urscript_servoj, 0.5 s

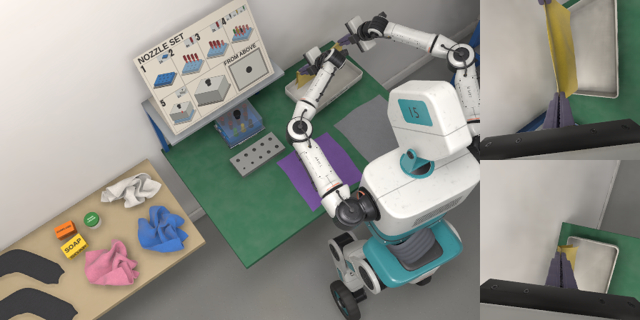R joints 111 23 -114 61 -80 52 -65, 738 -160 175, 58 14 -80, -78 -19 -60, 2. L joints 99 5 -89 61 63 -83 -20, 686 48 175, 58 14 -80, -78 -19 -59, 2. Torso joints 295. Base. Camera -368 666 1763, 45 -13 -88, -43 -90 -9
servoj([1.9324, 0.4008, -1.9977, 1.0637, -1.3962, 0.9029, -1.1399]) # right
rq_move(250) # right
servoj([1.7322, 0.0883, -1.5549, 1.0670, 1.0981, -1.4570, -0.3405]) # left
rq_move(250) # left
set_torso([0.295])
set_base([0.000, 0.000, 0.0000])

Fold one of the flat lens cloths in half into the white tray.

servoj([1.8431, 0.3345, -1.9919, 0.9369, -1.4266, 0.8074, -1.1718]) # right
rq_move(251) # right
servoj([1.6776, 0.0679, -1.5846, 0.9812, 1.0213, -1.3503, -0.3639]) # left
rq_move(251) # left
set_base([0.000, 0.000, 0.0004])
